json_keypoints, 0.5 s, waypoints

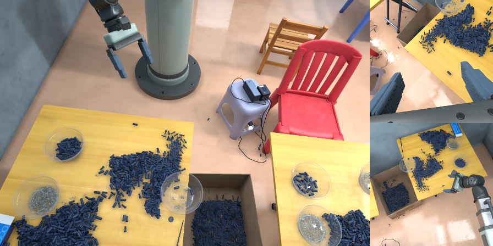R 723 -12 791, 43 45 -79, 77 -64 5, 94. Camera 1285 160 1377, -54 0 -84, -10 99 7
{"arm": {"points": [671.2, -65.9, 885.7, 678.8, 24.1, 788.2, 766.3, -48.8, 794.5]}}

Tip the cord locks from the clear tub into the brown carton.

{"arm": {"points": [676.3, -192.7, 843.1, 740.4, -114.1, 769.0, 766.1, -182.3, 755.9]}}
